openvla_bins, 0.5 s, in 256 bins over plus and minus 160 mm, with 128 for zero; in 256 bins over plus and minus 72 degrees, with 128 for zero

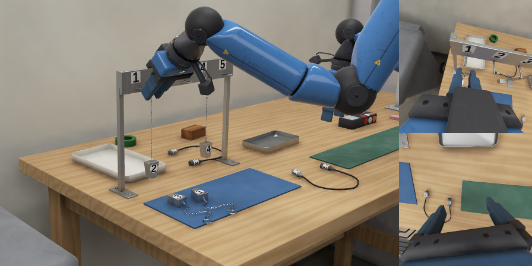R 366 -51 1638, -14 96 26, 51 -15 84, 94. L -104 -92 1320, -51 52 69, 72 -18 67, 19. Camera 542, 2 -96 -29

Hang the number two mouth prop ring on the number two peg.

128 128 128 128 128 128 255 154 124 144 128 128 128 0
